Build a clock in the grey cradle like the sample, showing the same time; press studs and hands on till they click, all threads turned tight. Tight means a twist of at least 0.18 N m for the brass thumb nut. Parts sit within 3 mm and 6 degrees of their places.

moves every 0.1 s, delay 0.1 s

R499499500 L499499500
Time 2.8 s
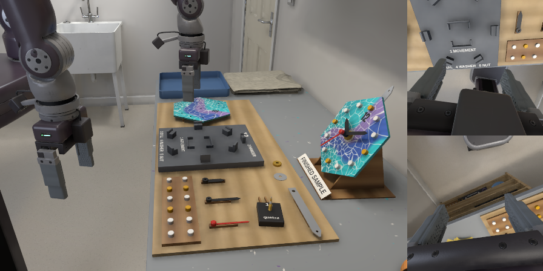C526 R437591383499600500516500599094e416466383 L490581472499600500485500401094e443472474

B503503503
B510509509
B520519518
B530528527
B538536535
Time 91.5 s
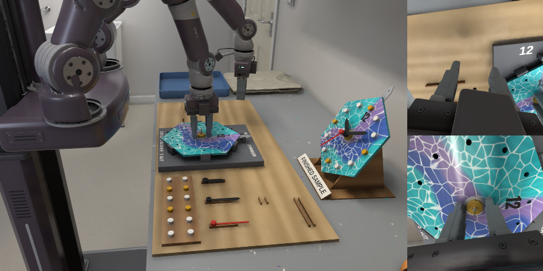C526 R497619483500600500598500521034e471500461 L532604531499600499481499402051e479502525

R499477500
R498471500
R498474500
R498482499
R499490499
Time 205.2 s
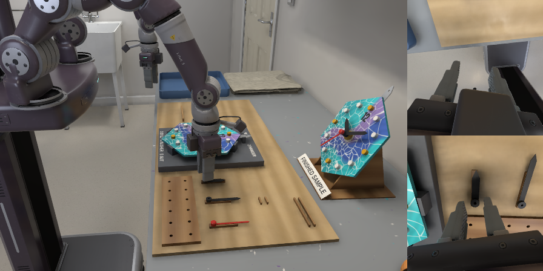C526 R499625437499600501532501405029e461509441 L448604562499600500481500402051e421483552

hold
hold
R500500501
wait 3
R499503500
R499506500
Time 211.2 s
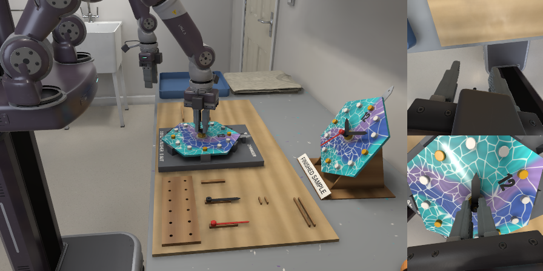C526 R497615484500600500596500472014e455504468 L448604562499600500481500402051e421483552

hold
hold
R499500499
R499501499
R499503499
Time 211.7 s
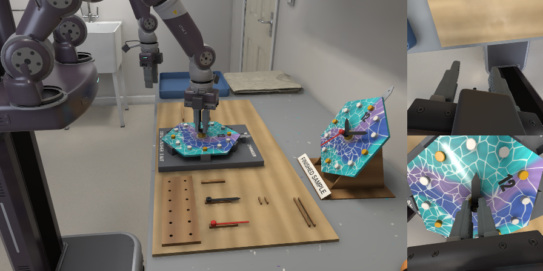C526 R497616484499600500596501472014e455504468 L448604562499600500481500402051e421483552

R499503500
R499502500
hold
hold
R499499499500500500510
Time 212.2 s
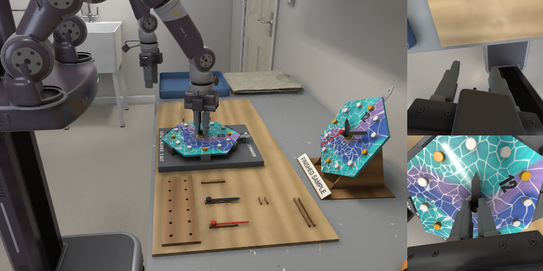C526 R497617484499600500596501472014e455505468 L448604562499600500481500402051e421483552

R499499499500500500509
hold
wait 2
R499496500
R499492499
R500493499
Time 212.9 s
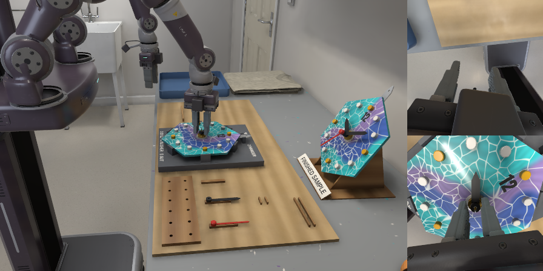C526 R497616484499600500596501472023e455504468 L448604562499600500481500402051e421483552

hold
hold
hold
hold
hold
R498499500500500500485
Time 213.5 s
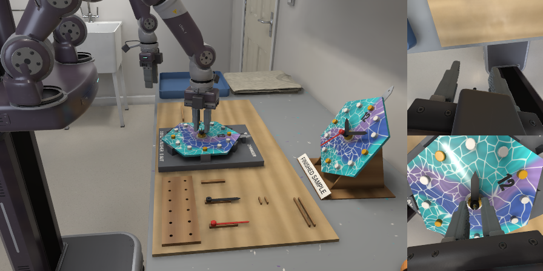C526 R497615484499600500596501472023e455504468 L448604562499600500481500402051e421483552

hold
R499499499
hold
R500501499
R499503500
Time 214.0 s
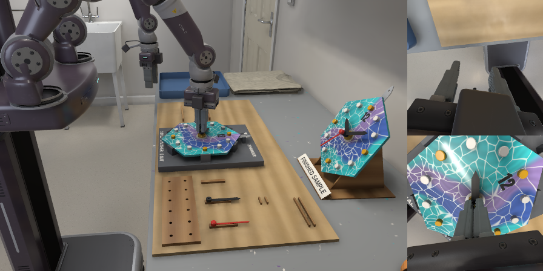C526 R497615484499600500596501472005e455504468 L448604562499600500481500402051e421483552

R499506500
R499508499
R499513499
R499516499
R499517499
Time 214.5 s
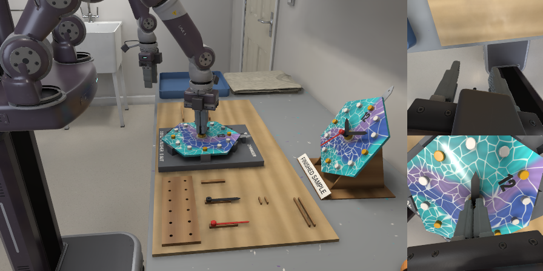C526 R497616484500600500596500472005e456505468 L448604562499600500481500402051e422483552

hold
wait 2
R499514499
R499510499
R499505499
R499499499
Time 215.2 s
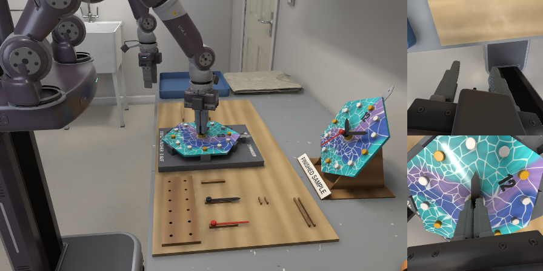C526 R497616484499600500596501472005e455505468 L448604562499600500481500402051e421483552

R499493499
R499487496500498500522
R500485481500491499500
R501488462500484499500
R503498445500477500500
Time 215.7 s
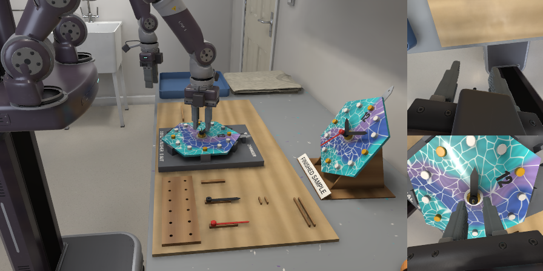C526 R497611479500600500598500481027e454500463 L448604562499600500481500402051e421483552

R504508436500472500500
R504513433500470500500
R504514433499470500500
R503514433499471500500
R503514433499471500500
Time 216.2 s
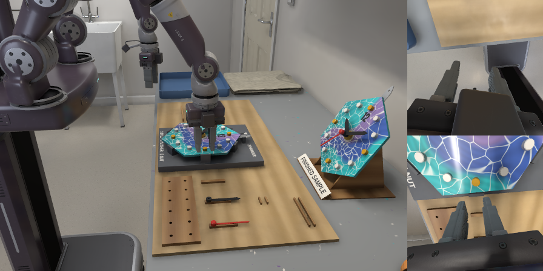C526 R499616446499600501595500530027e458503444 L448604562499600500481500402051e421483552

R503514435499471499500
R504514440499473499500
R503514456499481500500
R501514475499489500500
R500509490
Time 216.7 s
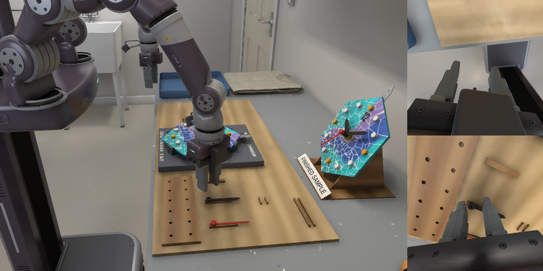C526 R501624418499600502573500568027e461511429 L448604562499600500481500402051e421483552

hold
hold
hold
hold
hold
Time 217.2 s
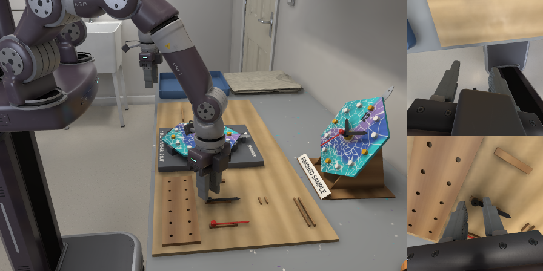C526 R501625417499600501573500569027e461512428 L448604562499600500481500402051e421483552

R499500501
hold
R499499501
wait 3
R499503500
R499507500
